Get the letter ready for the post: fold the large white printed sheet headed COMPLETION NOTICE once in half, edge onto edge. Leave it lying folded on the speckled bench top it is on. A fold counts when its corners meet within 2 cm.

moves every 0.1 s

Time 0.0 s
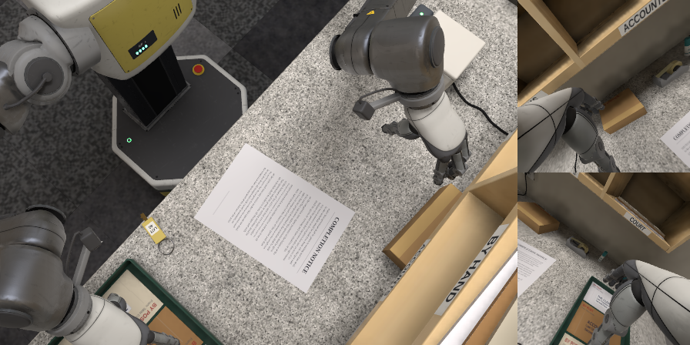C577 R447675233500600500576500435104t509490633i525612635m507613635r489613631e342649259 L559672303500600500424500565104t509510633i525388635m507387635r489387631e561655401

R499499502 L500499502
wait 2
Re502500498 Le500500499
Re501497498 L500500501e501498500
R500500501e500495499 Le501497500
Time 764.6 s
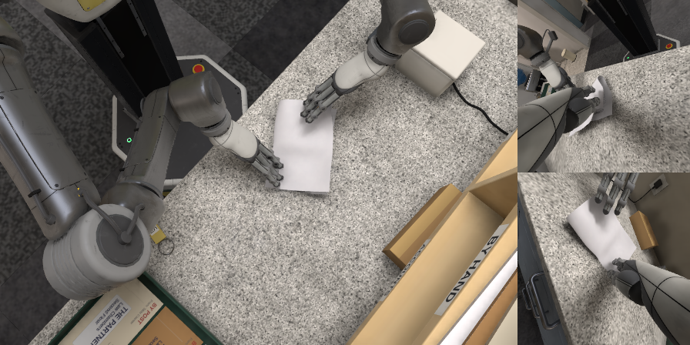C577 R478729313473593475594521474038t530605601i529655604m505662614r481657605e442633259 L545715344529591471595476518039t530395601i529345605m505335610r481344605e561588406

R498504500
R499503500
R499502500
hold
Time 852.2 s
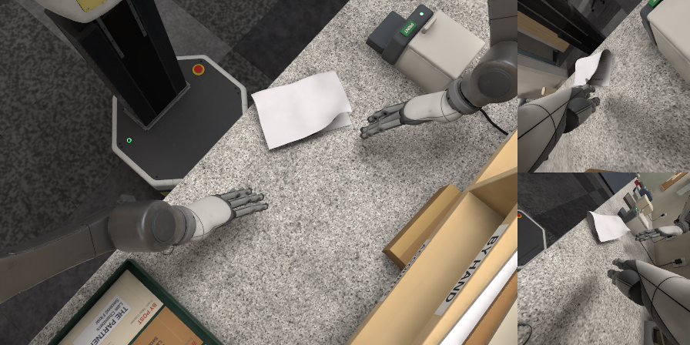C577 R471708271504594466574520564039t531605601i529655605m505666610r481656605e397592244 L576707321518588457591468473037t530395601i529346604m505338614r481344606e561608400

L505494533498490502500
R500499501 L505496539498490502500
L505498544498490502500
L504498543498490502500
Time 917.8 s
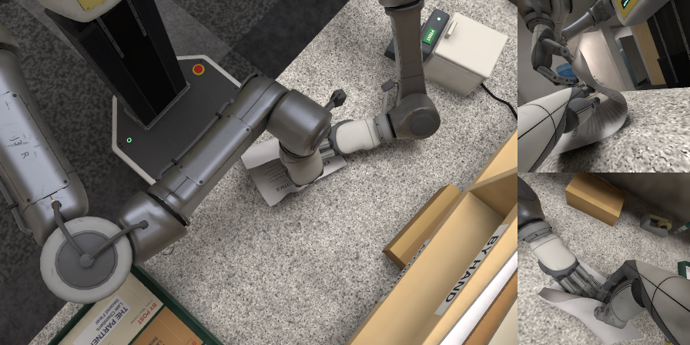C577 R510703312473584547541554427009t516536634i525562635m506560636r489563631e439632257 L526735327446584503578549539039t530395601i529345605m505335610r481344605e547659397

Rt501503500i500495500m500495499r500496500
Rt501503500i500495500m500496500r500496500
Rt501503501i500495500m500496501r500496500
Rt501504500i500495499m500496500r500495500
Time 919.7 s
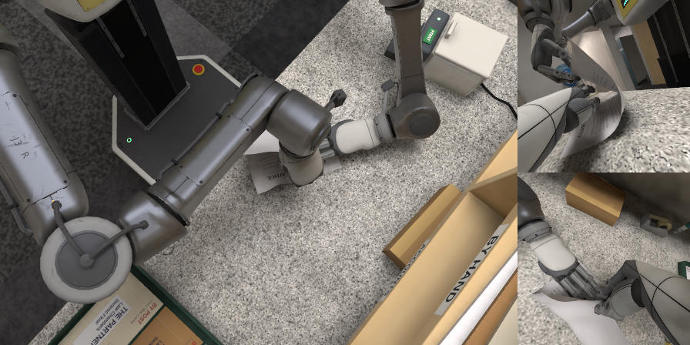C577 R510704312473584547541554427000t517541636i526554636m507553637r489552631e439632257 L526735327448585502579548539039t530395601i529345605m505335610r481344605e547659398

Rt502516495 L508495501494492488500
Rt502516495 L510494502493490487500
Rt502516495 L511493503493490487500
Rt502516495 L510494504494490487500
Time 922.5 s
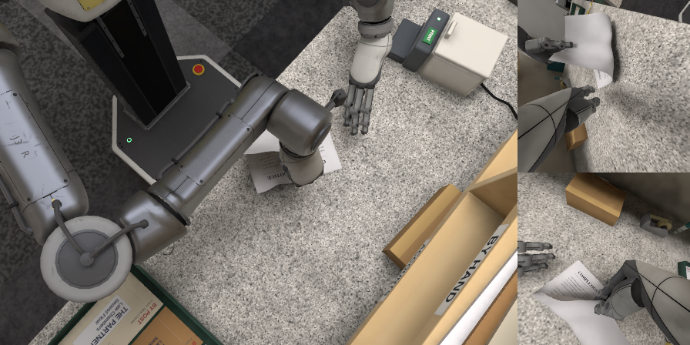C577 R510704312473584547541554427000t517541636i526554636m507553637r489552631e439632257 L559714352557581487549479585039t530395601i529345605m505335610r481344605e565596424

Rt502516495
Rt502516495 L498499499
Rt502516495
Rt502516495
Rt502516495
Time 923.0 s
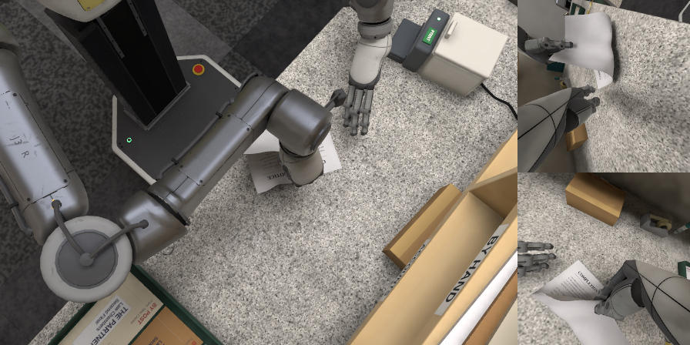C577 R510703313473584547541554427000t517541636i526554636m507553637r489552631e439632257 L558714352557581487549478584039t530395601i529345605m505335610r481344605e564596423

Rt502516495
Rt502516495 L499498502500500499500
R499499499t502516495 L499490512501501497500e500494512
R500500498500499500500t502516495 L499482524502503495500e499488527
R501499497t502516495 L497478529503504494500e497487531
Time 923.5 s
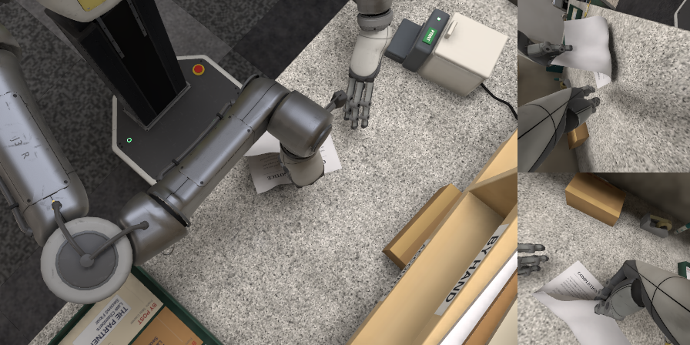C577 R510704312472584547541555427000t517541636i526554636m507554637r489552631e439631257 L559711356560579487550475583039t530395601i529345605m505335610r481344605e564594429

R501499498500498500500t502516495 L495480528504504494500e496489529
R501499497t502516495 L493485523504504494500e497492522
R500500496500498499500t502516495 L490490518503502496500e498496516
R500500496t502516495 L486494513502496502500e499501514
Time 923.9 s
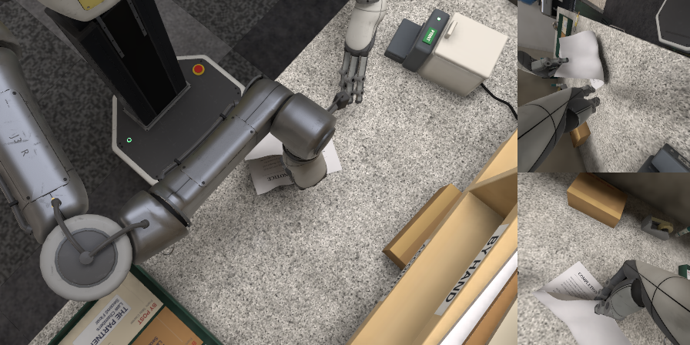C577 R511704311472584546543554428000t517541636i526554636m507554637r489552631e439631257 L556704366565575488552468579039t530395601i529345605m505335610r481344605e563590440

R500500496500499500500t502516495 L482498510502489508500e500507514
R501499497500499500500t502516495 L479499506501486511500e500513513
R501499497500498500500t502516495 L477500505501485512500e500517512
R501500497500498500500t502516495 L475500503501485512500e501518510
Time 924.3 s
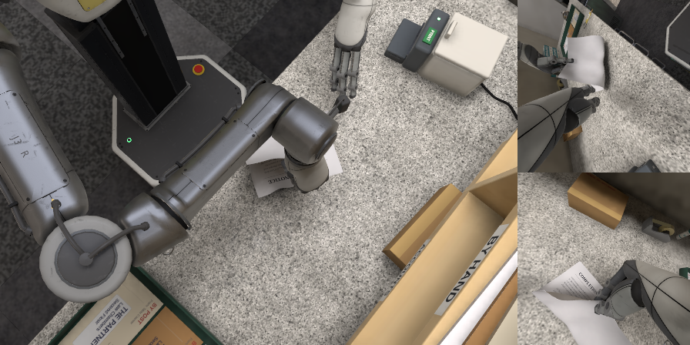C577 R512704309471584546545555429000t517541636i526554636m507554637r489552631e439631257 L548704370555584500541473587039t530395601i529345605m505335610r481344605e562594446

R501500497t502516495 L473500501501485512500e502515503
R500500497500499500500t502516495 L471501498500485511500
R500499497500498500500t502516495 L470501496500485511500
R500499496t502516495 L470501495501486512500
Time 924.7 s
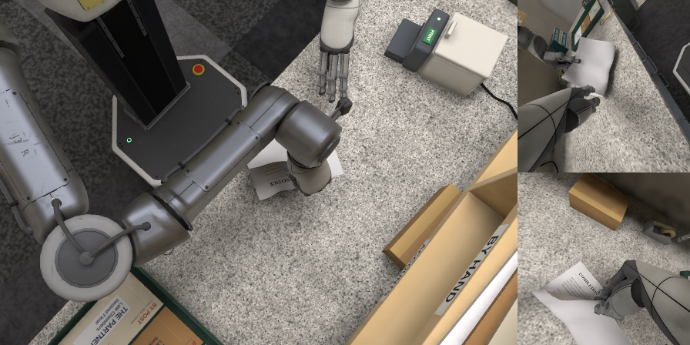C577 R512704308469584545546555430000t517541636i526554636m507554637r489552631e440631257 L538705370541591510527478594039t530395601i529345605m505335610r481344605e563600446

R501500497500498499500t502516495 L470502494501486512500
R501500497t502516495 L469502493500485512500
R500499497500498500500t502516495 L470502492500485512500
R500499497t502516495 L471502492501485512500e504510483
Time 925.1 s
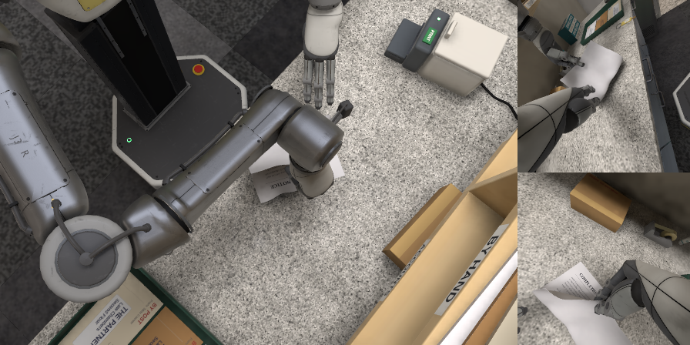C577 R513704307468584544548555431000t517541636i526554636m507554637r489552631e440631257 L523706367518597518508480598039t530395601i529345605m505335610r481344605e565606440

R501499497500499500500t502516495 L473502491501486511500
R501500497500499500500t502516495 L474502489500486510500e502512481
R501500497500498500500t502516495 L475502489501486508500e502504471
R500500497t502516495 L475501488502486505500e500491452
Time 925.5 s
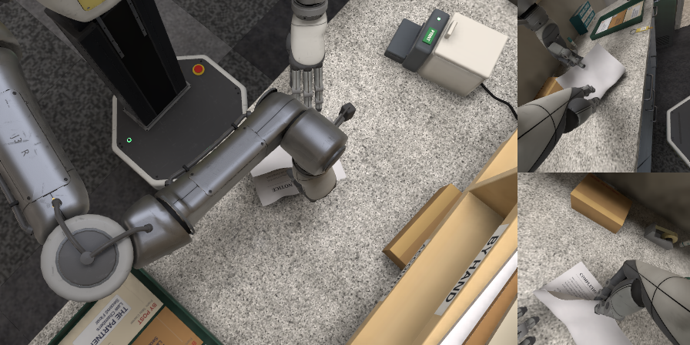C577 R514704305467584544549555432000t517541636i526554636m507554637r489552631e440630257 L513708364501598521492479597039t530395601i529345605m505335610r481344605e566610431

R500499497500498499500t502516495 L474501486503486502500e496484436
R500499496t502516495 L473501484503486500500e491484430
R500500496500499500500t502516495 L473502483503486500500e487492436
R501500497500498500500t502516495 L473502483503486501500e486502448
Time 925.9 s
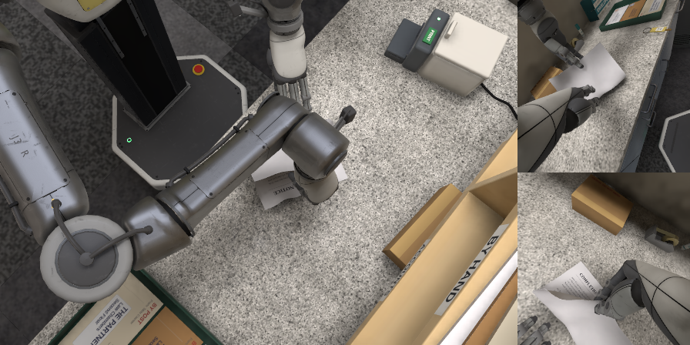C577 R515705304467584543551555434000t517541636i526554636m507554637r489552631e440630257 L501709357492597525471474592039t530395601i529345605m505335610r481344605e563605404

R501499498t502516495 L474501482503486501500e485507455
R501499499t502516495 L474501481503486501500e485509459
R501500498500499500500t502516495 L475502481502486501500e485510463
Rt502516495 L483501487501491500500
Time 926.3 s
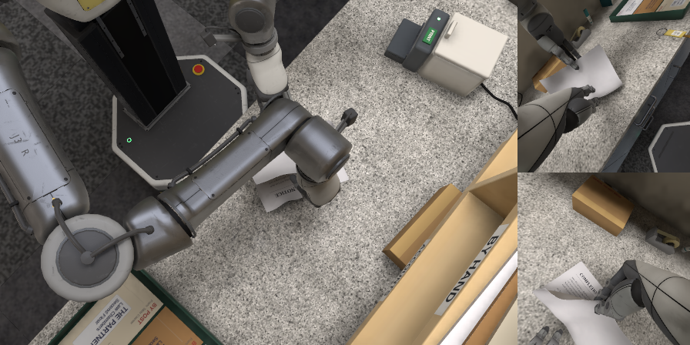C577 R516705303466584543552555435000t517541636i526554636m507554637r489552631e440630257 L490710349485595527452469582039t530395601i529345605m505335610r481344605e556609386

Rt502516495
Rt502516495 L498499500
Rt502516495
Rt502516495
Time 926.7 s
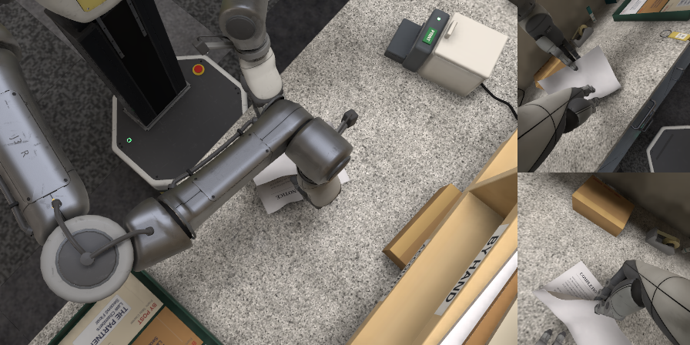C577 R516705302465584542552555435000t517541636i526554636m507554637r489552631e440630257 L489710347485595527450469581039t530395601i529345605m505335610r481344605e555610383

Rt502516495
Rt502516495 L500500501
R500499501t502516495 L501500501
Rt502516495
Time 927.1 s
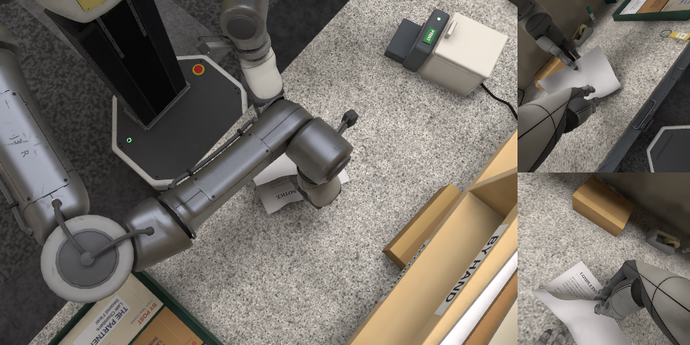C577 R516705302465584543552555435000t517541636i526554636m507554637r489552631e441630257 L489710347485595527450469581039t530395601i529345605m505335610r481344605e555610384

Rt502516495
Rt502516495
R499499501t502516495
Rt502516495 Lt499502502i500501501
Rt502516495 Lt496515514i499505506m500506506r500502502
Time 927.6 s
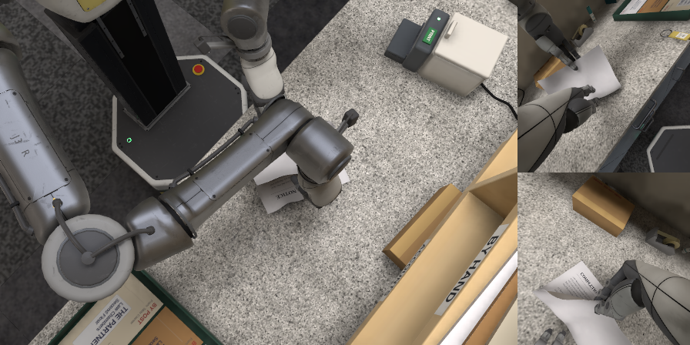C577 R516705302465584542552555435000t517541636i526554636m507554637r489552631e441630257 L489710347485595527450469581040t530397602i529346606m505335610r481344606e555610384

Rt502516495 Lt489549532i498521519m501517513r502510510
R499499501t502516495 Lt483585533i497531524m501535521r505518515
Rt502516495 Lt483594516i497530520m501541518r506529519
Rt502516495 Li498519510m501530510r505530515
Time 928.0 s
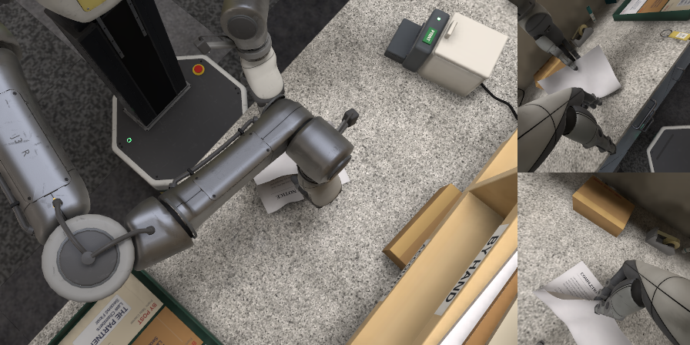C577 R516705302465584542552555435000t517541636i526554636m507554637r489552631e441630257 L489710347485595527450469581096t512490637i525380632m506377634r487370625e555610384

Rt502516495 Li500507503m500516503r503521509
Rt502516495 Lt498512497i500506502m500506501r501511503
Rt502516495
Rt502516495 L501503502499501500500i500504501
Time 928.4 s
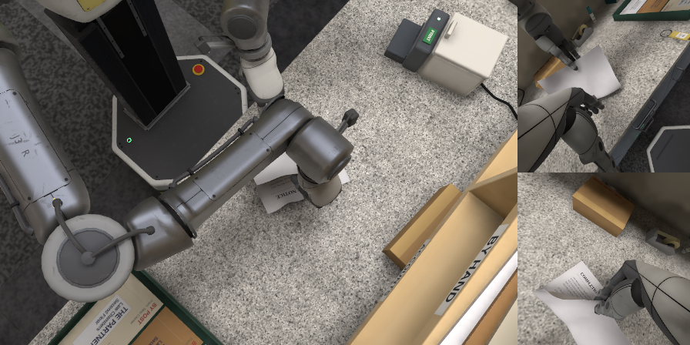C577 R516705302465584542552555435000t517541636i526554636m507554637r489552631e441630257 L489710347485595527450469581104t509510633i525387634m506387635r489387631e555610384

R499500501500501502500t502516495 L506509503497503499500i500501501
R500500501500502504500t502516495 L510514504495505497500
R501500501500503504500t502516495 L512516504494506497500
R501500501500503504500t502516495 L510515502493506498500
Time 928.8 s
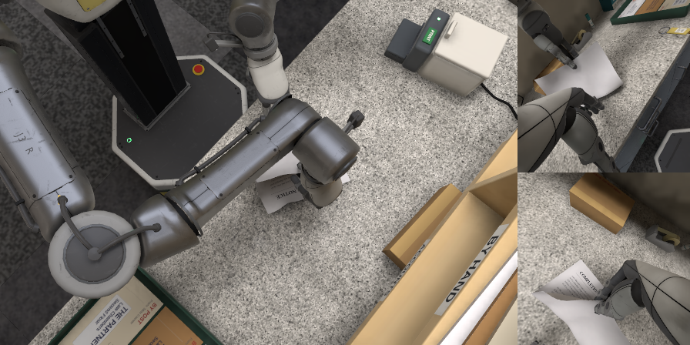C577 R516705302463582544548557433000t517541636i526554636m507554637r489552631e443630259 L494716348490597521456477587104t509510633i525388635m506387635r489387631e557616389

R500500500500503504500t502516495 L507514501494506498500
R499499500500503504500t502516495 L504512500495504498500e502512508
R499499500500503504500t502516495 L503511498497502498500e500508502
R500500500500502504500t502516495 L502510497498501499500
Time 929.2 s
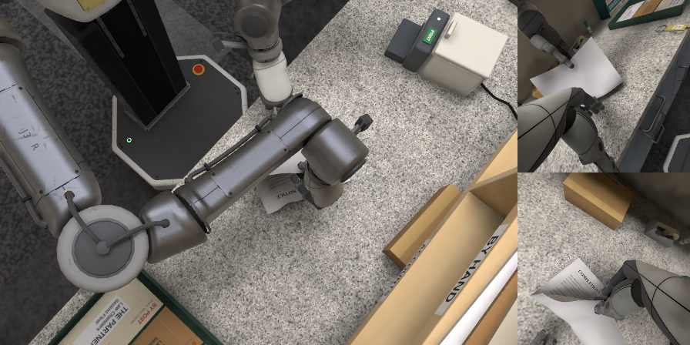C577 R516705302460580545542560432000t517541636i526554636m507554637r489552631e445629260 L496721348493599516460483590104t509510633i525388635m506387635r489387631e558621393

R500500500500502504500t502516495 L502509497
R499501500500503504500t502516495 L501509498499500500500
R500500501501503504500t502516495 L500508498
R500500501501503504500t502516495 L500506497499500499500
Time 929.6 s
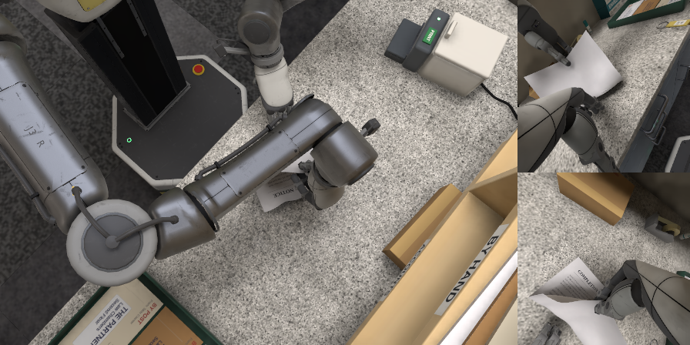C577 R517705302457576548535563431000t517542636i526554636m507554637r489552631e447630262 L497725346493599514460484590104t509510633i525388635m506387635r489387631e558625393

R499500500500503504500t502516495 L499505497498500499500
R499501500501502504500t502516495 L498504497
R500502500505501503500t502516495
R500504500508500503500t502516495
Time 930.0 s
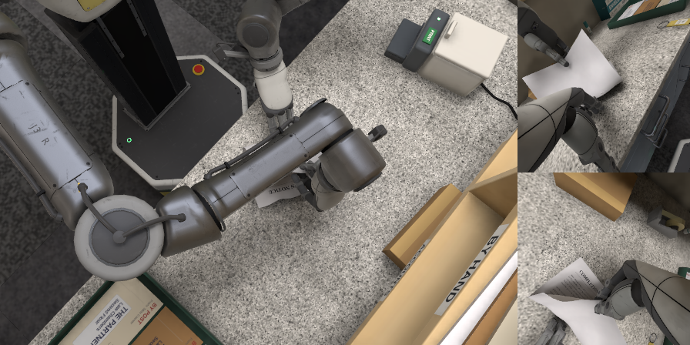C577 R517706302454572553529568433000t517542636i526554636m507554637r489552631e449630263 L497727345494599513460486591104t509510633i525388635m506387635r489387631e558627393

R500505500509500503500t502516494
R500504500508500504500t502515494
R500504499508500504500t502515494
R500505500508500504500t502516495
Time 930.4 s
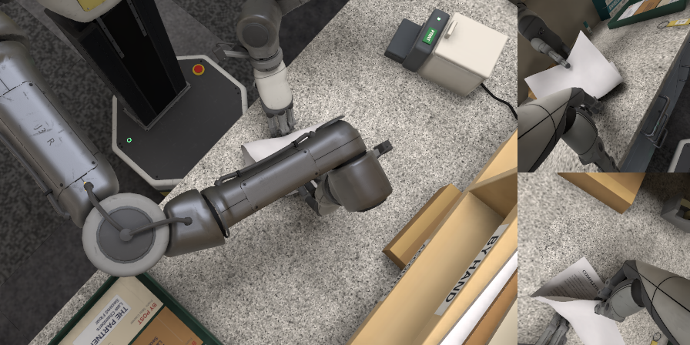C577 R517708302451563560525576441000t517541635i526554636m507553637r489552631e450633265 L497727345494599513460486591104t509510633i525388635m506387635r489387631e558627393

R500505500509500504500t502516495e508506508
R500505500509500503500t502516495
R500504500508500503500t502516495
R499503501507500503500t502516495
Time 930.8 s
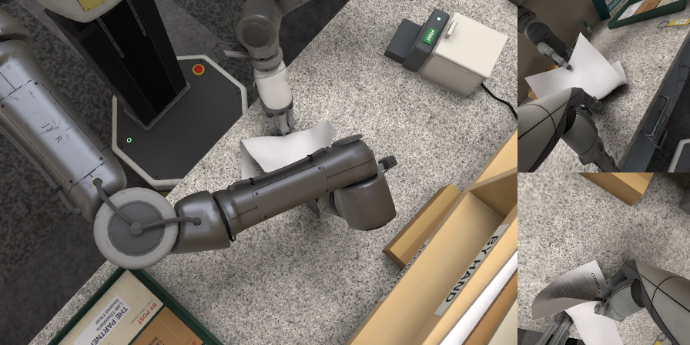C577 R518710303447551568520585452000t517541635i526554636m507553637r489552631e452636267 L497727345494599513460486591104t509510633i525388635m506388635r489387631e558627393

R499501501t502516495
Rt502516495
Rt502516495
Rt502516495
Rt502516495
Rt502516495
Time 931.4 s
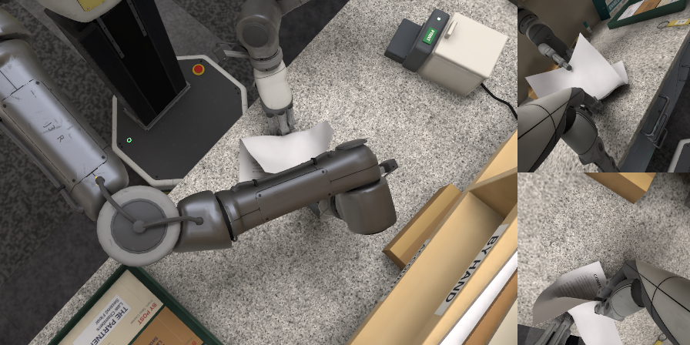C577 R517710303447549569520586454000t517541635i526554636m507553637r489552631e453637268 L497727345494599513460486591104t509510633i525388635m506388636r489387631e558627393

R498498501497500499500t502516495 L497496505
R498495501493500497500t502516495 L493491512501500500500e501494500
R498492501490500495500t502516495 L493488516502500501500m501499499
R497492501488500494500t502516495 L496487517502500501500
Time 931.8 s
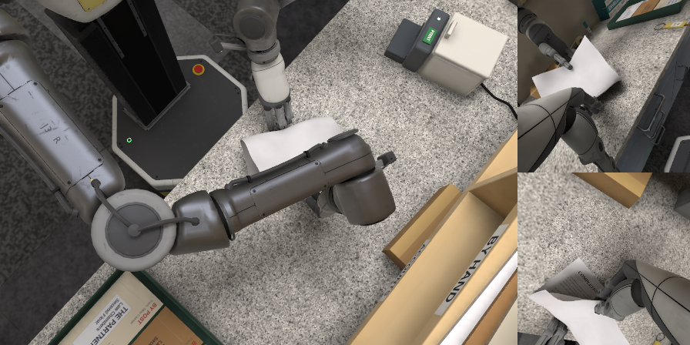C577 R517709303449557564523581447000t517542635i526554636m507553637r489552631e451635266 L495724349493599514460484590104t509510633i525388635m507387635r489387631e558625394

R497493501488500495500t502516495 L502487516502501500500m500500501
R498493500489500495500t502516495 L508487515501503500500m499500501
R499493501489500495500t502516495 L515487514501505500500e511481527
R499493501489500495500t502516495 L522486515501507500500e513481541
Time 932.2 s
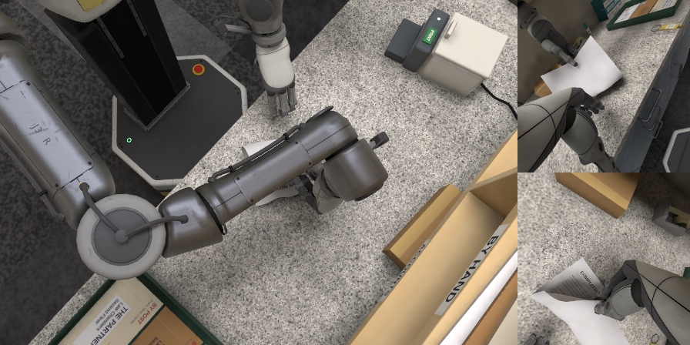C577 R517707302454571553529569434000t517541636i526554636m507553637r489552631e450630264 L498718355494599516464483592104t509510633i525388635m506387636r489387631e562620402

R498493501489500495500t502516495 L528485516501507500500e512474545
R498493501488500495500t502516495 L531485517500507500500e509468544
R498494501489499495500t502516495 L533486516500507500500e506470547
R499494501490498496500t502516495 L534488515500508500500e503475550
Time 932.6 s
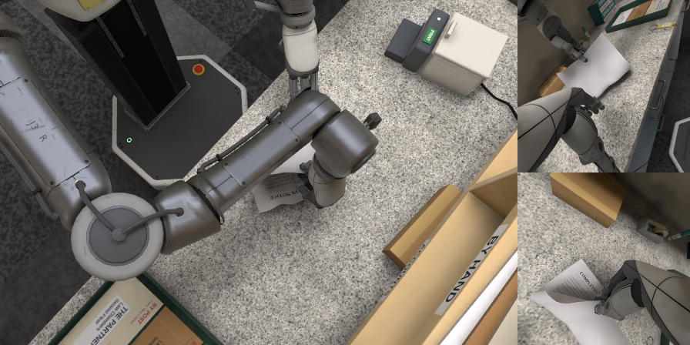C577 R517705302460582540534555423000t517541636i526554636m507553637r489551631e450627263 L511713362495598517474483595104t509510633i525388635m506387636r489387631e565609421

R499494500492495496500t502516494 L533489513500508500500e500475543
R500493499495491496500t502516494 L529491511500508500500e497479532
R500495497496489497500t502516495 L525495508501509497500e497488523
R500495496497489497500t502516495 L521496505502512493500e498493515
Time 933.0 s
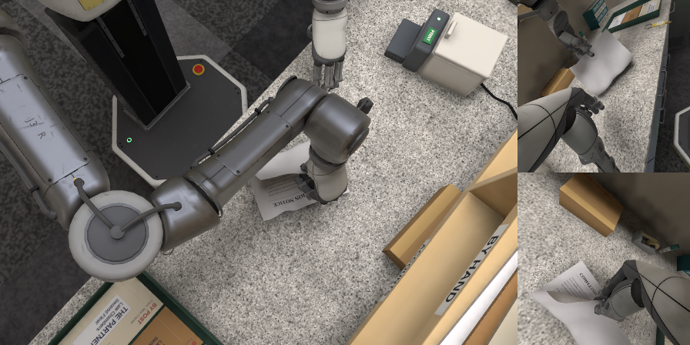C577 R518703301460587528545545423000t517541635i526554636m506553636r489552631e450624262 L524709367499598517486483597104t509510633i525388635m506387636r489387631e565600437

R501495497497488496500t502516495 L519497505502514490500e499494510
R502494496497488496500t502516494 L518497505501515489500e499495509
R503494496496489496500t502516495 L518497505501515489500e499496510
R504494495496489496500t502516495 L517498504502515489500e499500508
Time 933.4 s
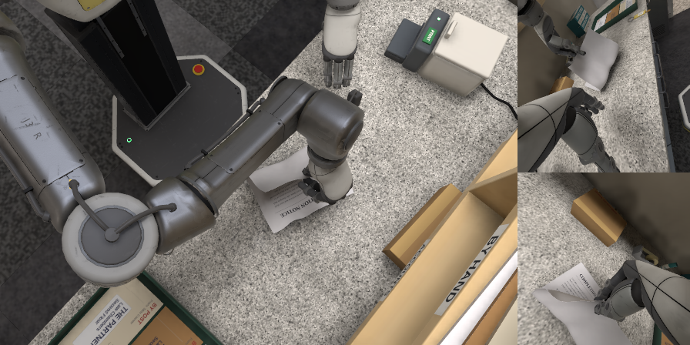C577 R519701299461591517560539430000t517541635i526554636m506553636r489552631e449622261 L534708369517597517505482598104t509510633i525388635m506387636r489387631e564599442

R504494495496488497500t502516495 L517498504502515489500e499500508
R504494494497488497500t502516495 L516498503502515489500e499501506
R504495493497489496500t502516495 L516498502501515490500e499500508
R505495492497489496500t502516495 L515499501501515490500e499502506
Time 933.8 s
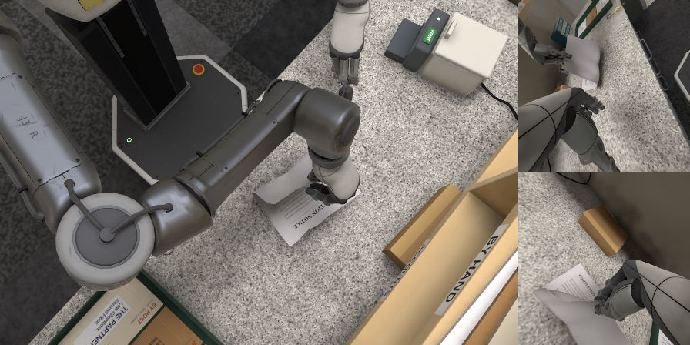C577 R522699296464593506573532440000t517541636i526554636m506553636r489552631e448620260 L542708370535593514523477595104t509510633i525388635m506387636r489387631e563599446

R505495493496489496500t502516494 L514499500502515489500e500504506
R506494492496489496500t502516494 L513499500502515489500
R506495492497489496500t502516495 L513499499501515489500
R506495491497489497500t502517495 L512499497501515489500e500505501
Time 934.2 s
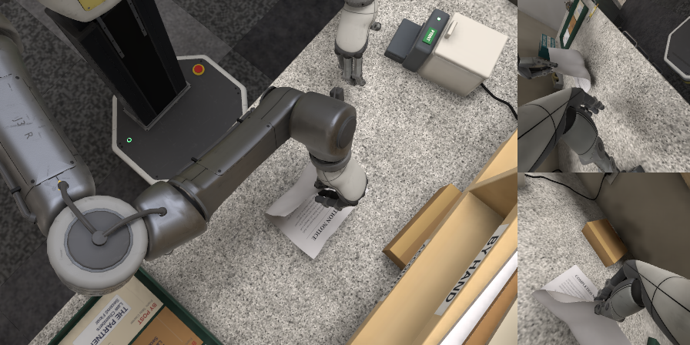C577 R525697292469595496584525451000t517541635i526553635m506553636r489552631e447618259 L549707370551586506539470587104t509510633i525388635m506387636r489387631e563599448

R504496493497491497500t502517495 L507500497501511492500e501505502
Rt502516494 Le501502500
Rt502516495 L499499500
Rt502516495
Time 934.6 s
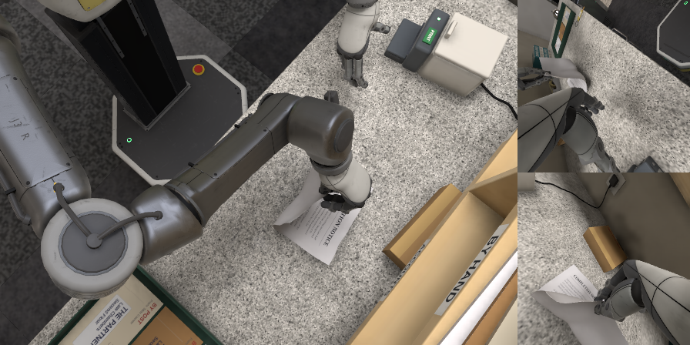C577 R527696290472595491588522457000t517541635i526554636m506553636r489552631e446618258 L552707369558582501546467582104t509510633i525388635m506387636r489387631e563601449

Rt502517495
Rt502516494 L499499500
Rt502516494
R498499500t502516495 L498498499
Rt502517495
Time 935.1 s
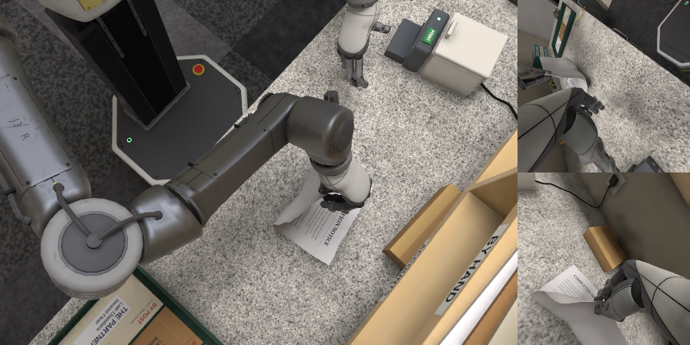C577 R527696290472595491588522457000t517541635i526554635m506553636r489552631e446618258 L552707369558582501545467583104t509510633i525388635m506387636r489387631e563601449

Rt502517495
Rt502516494
Rt502516495
Rt502516495 Lt500499500i500499500
Rt502516495 Lt501490503i500491496m500496499r500499500
Rt502516494 Lt508451504i502477488m500481496r499491498
Rt502516494 Lt514416491i503466479m499462487r497481494
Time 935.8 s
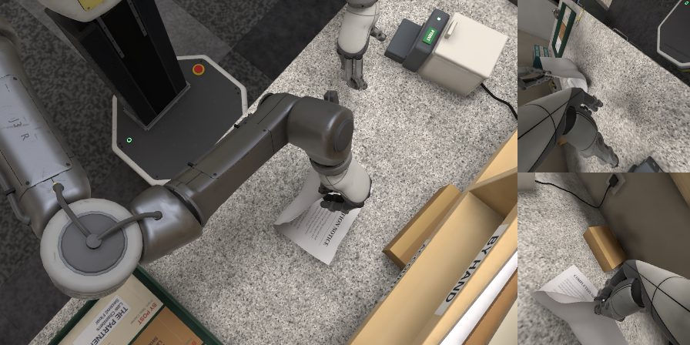C577 R527696290472595491588522457000t517541635i526554635m506553636r489552631e445618258 L552707368558582501545467583089t513479638i526374629m506373633r488380630e563601448

Rt502516495 Lt518406468i503466474m499464484r494468483
Rt502517495 Li502477479m499472482r494468477
Rt502517495 Li501491490m499486488r496481484
Rt502517494 Li501496495m500492492r498491491
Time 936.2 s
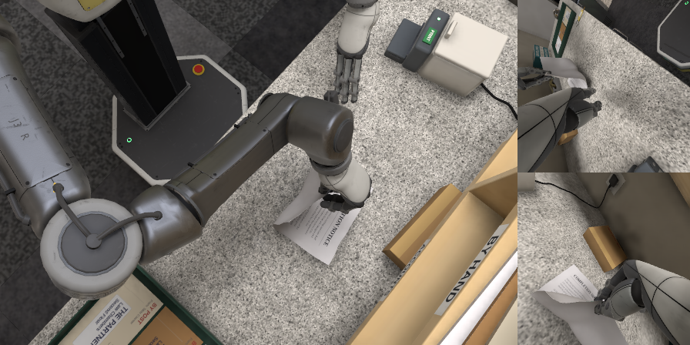C577 R527696290472595491588522457000t517541636i526554636m506553636r489552631e445618258 L551707368558582501545467583042t529401606i528347608m505337613r482346607e563601448

Rt502516495 Lt501495495m500497496
R496499500499500499500t502516495 L499500499t501495495
R490499504497500494500t502516495 L502502496499500501500i500497496
R483500507495500489500t502516495e487507493 L504505493498499503500
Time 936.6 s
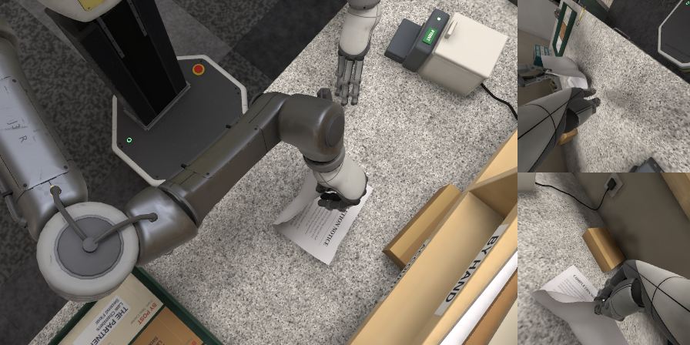C577 R525696291477597488589516457000t517541636i526554636m506553636r489552631e444618258 L553708367557583501546468583038t530395601i529348608m505335610r481343605e563601448

R479500508493500486500t502516494 L505506492497498503500
R479501509493500486500t502516494 L505505492497498503500
R480502509493500486500t502516494 L506506492497498503500
R481502509494500486500t502517495 L506506492497499503500
